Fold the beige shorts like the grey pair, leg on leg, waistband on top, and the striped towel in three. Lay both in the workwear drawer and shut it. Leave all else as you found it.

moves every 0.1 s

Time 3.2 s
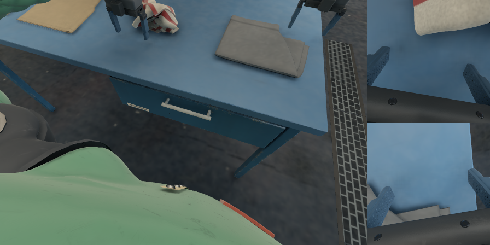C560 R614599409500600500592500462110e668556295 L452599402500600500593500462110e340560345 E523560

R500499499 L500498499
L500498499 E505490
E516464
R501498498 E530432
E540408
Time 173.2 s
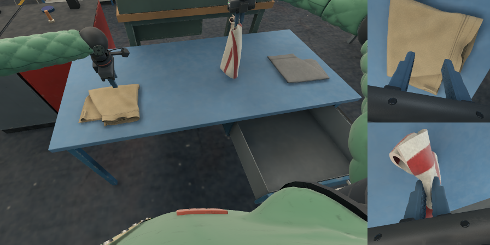C555 R567609469511599502599489510010e634555362 L423633397495598521520522404041e332559302 E488555

R530482478499509502500
R528488478500508502500
R528493478500509501500
R528496478500510501500e517500486
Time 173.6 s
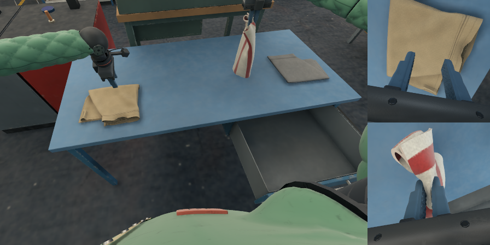C555 R580604460509600501600491498010e646554353 L423633397495598521520522404041e331559303 E488555

R529497477500510501500e518500484
R529496476500510501500e518502483
R529496476500510501500e517503483
R530497475500511501500e518502481
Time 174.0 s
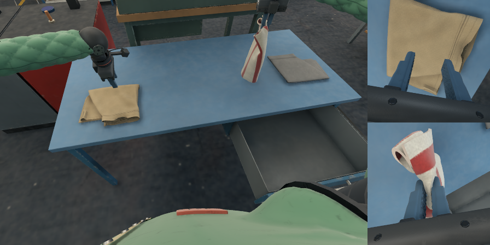C555 R593603451508600500599493484009e657554343 L423633397495598521520522404041e331560303 E488555

R529498474500510500500e517502481
R529498473500510500500e517502480
R529497473500510501500e517499479
R529497473500510501500
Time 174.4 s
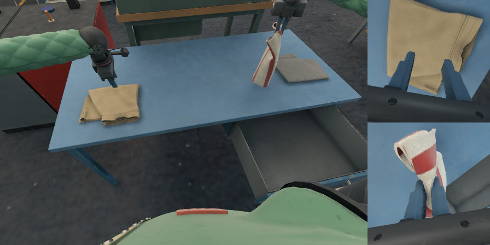C555 R605603441507600499595493471009e667553331 L423633397495598521520522404041e331559303 E488555

R529497472500510501500
R529497472500510501500
R530497472500511501500
R529498472500510500500
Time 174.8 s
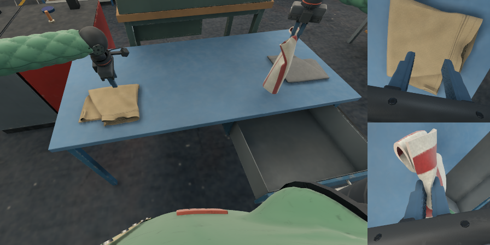C555 R618602430505600499590495458009e676552318 L423633397495598521520522404041e331559303 E488555

R529498472500510500500
R528497473500510501500
R530497473500511501500
R527498475500509501500
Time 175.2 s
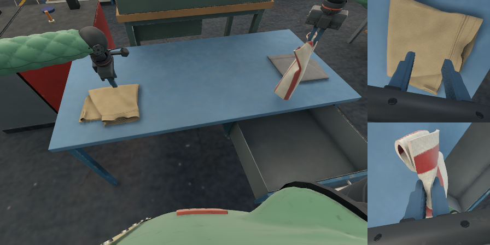C555 R631602419504600499584496446009e683552304 L423633398495598521520522404041e331559303 E488555

R517498483500507500500
R506498493
R499498499
hold
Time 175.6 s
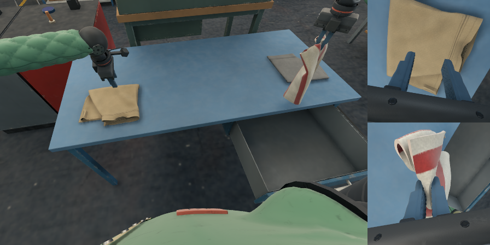C555 R635602415504600498581496441009e685552300 L422633398495598521520522404041e331560304 E488555

hold
hold
R499496497
R499496497
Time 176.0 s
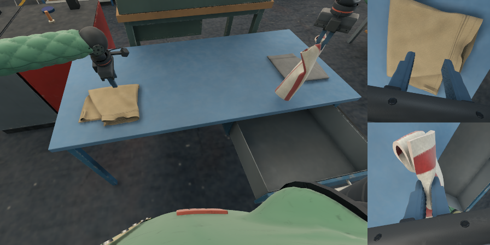C555 R635602415504600498581496441009e685551299 L423633398495598521520522404041e331560303 E488555

hold
hold
hold
hold
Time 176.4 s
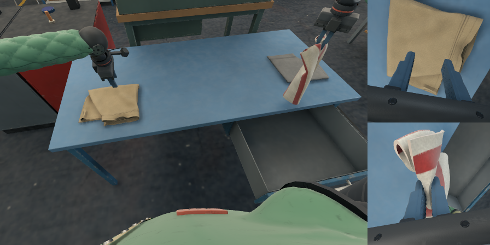C555 R635602415504600498581496441009e685551299 L422633398495598521520522404041e331560303 E488555

R511498488500505501500
R524498478500509501500
R531497473501510501500
R531498473501509500500
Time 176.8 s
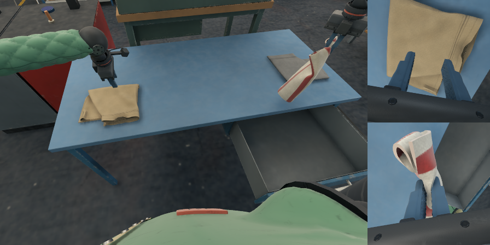C555 R644602408503600498575497434009e688550290 L423633398495598521520522404041e331559303 E488555

R531500475500508500500
R531502476500509500500
R533503476500509500500
R533503476500508500500
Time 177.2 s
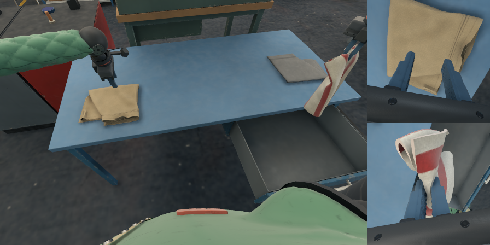C555 R657604399503600498567497426009e691549277 L422633398495598521520522404041e331560304 E488555

R534505475500509501500e504500477
R533506475501509501500e504501478
R533506476501509500500
R532506477501508500500
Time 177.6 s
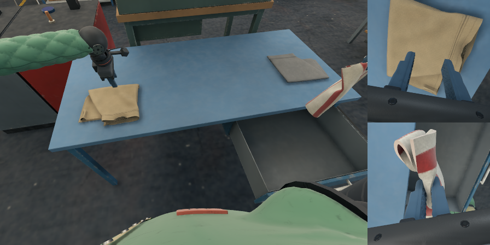C555 R672607389501600499558498419009e693548264 L422633398495598521520522404041e331560304 E488555

R531509476500508500500
R531510475500509500500
R529510476500509500500
R529510476501509500500e501502483
